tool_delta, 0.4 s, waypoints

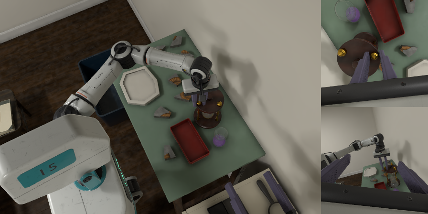R 176 921 211, -36 7 93, 87 38 31, 128. L 63 1186 601, 0 100 0, -99 0 -16, 27. Base. Camera 1370, -7 89 44, 100 8 0

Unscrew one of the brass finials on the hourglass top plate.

L500500499500500610500 B500500500
